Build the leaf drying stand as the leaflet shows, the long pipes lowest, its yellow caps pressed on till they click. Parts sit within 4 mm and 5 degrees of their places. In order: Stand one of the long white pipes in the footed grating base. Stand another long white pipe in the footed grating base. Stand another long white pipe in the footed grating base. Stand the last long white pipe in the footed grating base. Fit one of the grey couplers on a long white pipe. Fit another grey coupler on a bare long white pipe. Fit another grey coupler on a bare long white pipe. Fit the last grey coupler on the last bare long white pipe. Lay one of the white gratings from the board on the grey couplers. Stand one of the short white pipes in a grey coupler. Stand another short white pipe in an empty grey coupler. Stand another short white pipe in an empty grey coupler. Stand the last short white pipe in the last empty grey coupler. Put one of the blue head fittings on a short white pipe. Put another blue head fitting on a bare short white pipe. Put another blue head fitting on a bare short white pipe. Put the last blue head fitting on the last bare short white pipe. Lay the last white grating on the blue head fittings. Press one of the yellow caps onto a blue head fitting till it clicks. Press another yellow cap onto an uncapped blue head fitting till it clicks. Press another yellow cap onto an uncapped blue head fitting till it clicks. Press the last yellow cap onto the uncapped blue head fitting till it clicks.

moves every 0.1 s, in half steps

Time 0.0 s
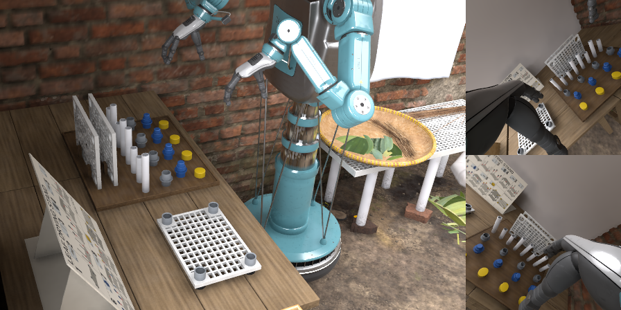C532 R479679681500600500408500461096t515488623i521606624m504606625e483650759 L526681623500600500592500539096t515512623i521394624m504394625e600678608

hold
B501503502
B504509508
B508518516
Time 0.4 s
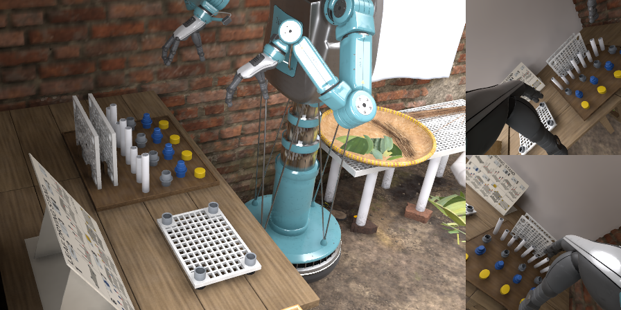C532 R479679677500600500409500460096t515488623i521606624m504606625e483650757 L528681620500600500592500540096t515512623i521394624m504394625e601678607

B512527524
B516536531
B518543537
B520549542
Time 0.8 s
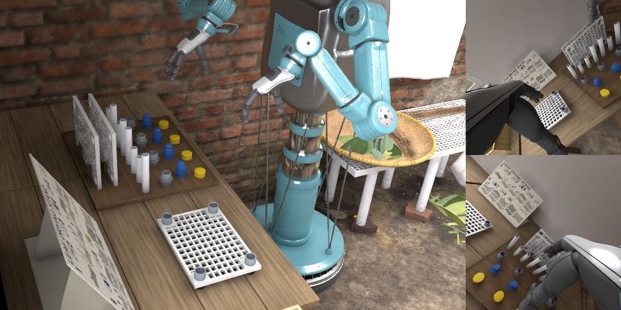C532 R485679647500600500413500450096t515488623i521606624m504606625e480650730 L539681596500600500587500549096t515512623i521394624m504394625e612678592

B522554546
B524558549
B525561552
B525562553
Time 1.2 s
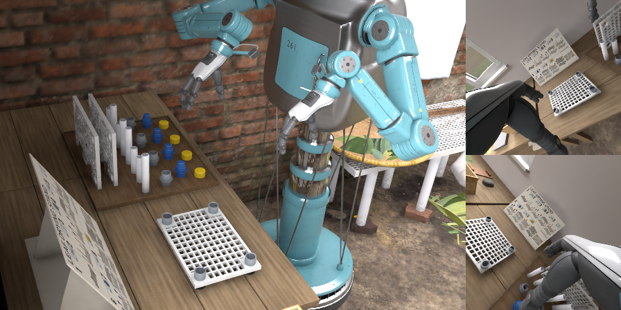C532 R499679603500600500422500438096t515488623i521606624m504606625e482650686 L561681561500600500578500562096t515512623i521394624m504394625e633678569

B525561553
B524559551
B522556548
B521551544
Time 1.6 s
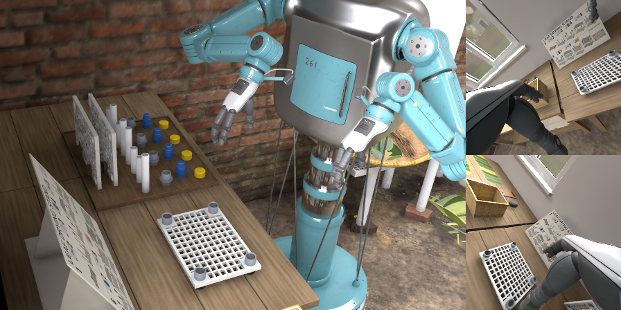C532 R520679563500600500432500426096t515488623i521606624m504606625e490650641 L588681530500600500568500574096t515512623i521394624m504394625e658678550

B519546540
B517539534
B514531527
B510523520
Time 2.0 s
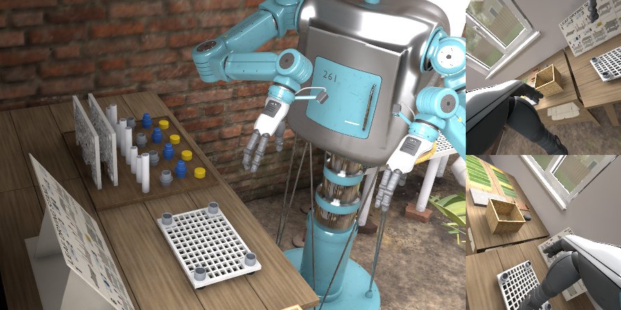C532 R537679539500600500440500420096t515488623i521606624m504606625e500650611 L607681513500600500560500580096t515512623i521394624m504394625e677678539

B506514513
B502506505
hold
hold
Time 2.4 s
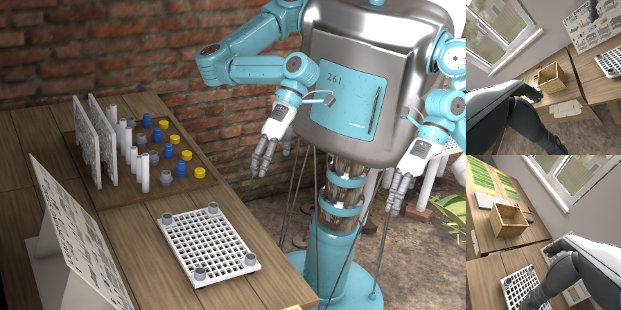C532 R540679536500600500441500419096t515488623i521606624m504606625e503650605 L610681512500600500559500581096t515512623i521394624m504394625e681678537

hold
hold
hold
R502502501499500497500
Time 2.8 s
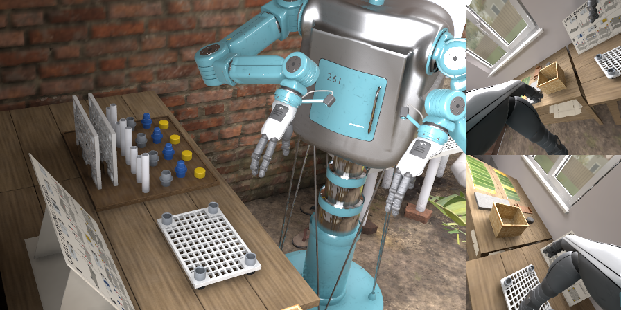C532 R540679536500600500441500419096t515488623i521606624m504606625e503650605 L610681511500600500559500581096t515512623i521394624m504394625e681678537

R506506501500502491500
R515512501501504480500
R525516504502506470500e499516511
R533520506503508461500e497520514
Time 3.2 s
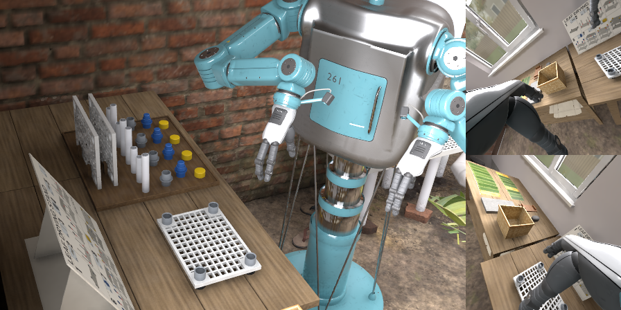C532 R544681537517599500440511421096t515488623i521606624m504606625e503652607 L610681511500600500559500581096t515512623i521394624m504394625e681678537

R539520507504512450500e497528519
R545518508505516439500e499536524
R550512508507520431500e499540531
R554502508508526421500e501544537
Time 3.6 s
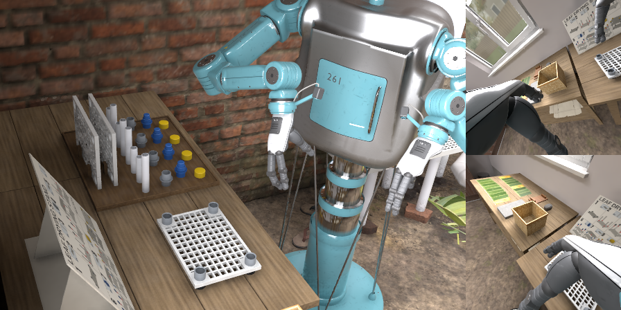C532 R556684538559581499442541430096t515488623i521606624m504606625e502659612 L610681511500600500559500581096t515512623i521394624m504394625e681678537

R551488507513532412500e501548541
R541472504516538402500e502550548
R525458500519544395500e505552555
R501444494525550389500e506552562
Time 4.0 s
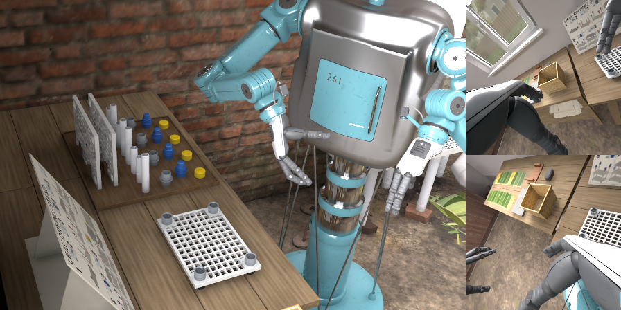C532 R565674538596522481471583451096t515488623i521606624m504606625e503670622 L610681511500600500559500581096t515512623i521394624m504394625e681678537

R472434489530554383500e508552566
R435432486534556376500e511550574
R397438486537560370500e514546580
R358452490540560365500e516540585
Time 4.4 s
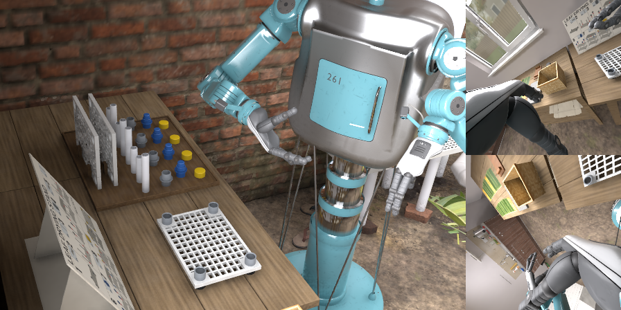C532 R547658533564452440540588472096t515488623i521606624m504606625e505680637 L610681511500600500559500581096t515512623i521394624m504394625e681678537

R321474500540560360500e519536589
R291502518537562357500e521530593
R272532542535562353500e525524595
R260562572528562352500e526516595
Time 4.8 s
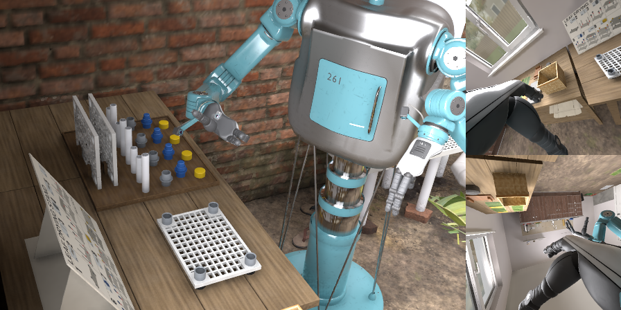C532 R499660539471453417588521457096t515488623i521606624m504606625e509686656 L610681511500600500559500581096t515512623i521394624m504394625e681678537

R260590604520564355500e526508595
R266612639514568358500
R279624675507576363500
R297624712500584371500
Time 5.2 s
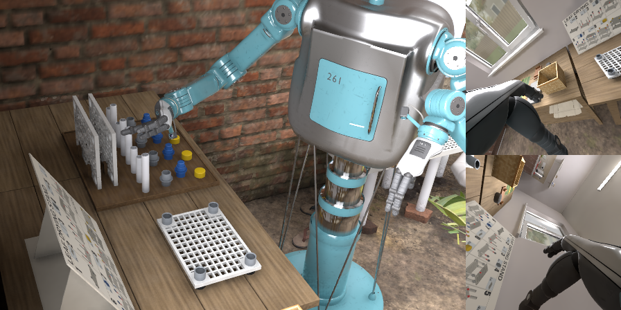C532 R449686572418523447538452421096t515488623i521606624m504606625e514685676 L610681511500600500559500581096t515512623i521394624m504394625e681678537

R324614739494588384500
R355590752490590400500
R390560745489588417500
R423546731490584429500
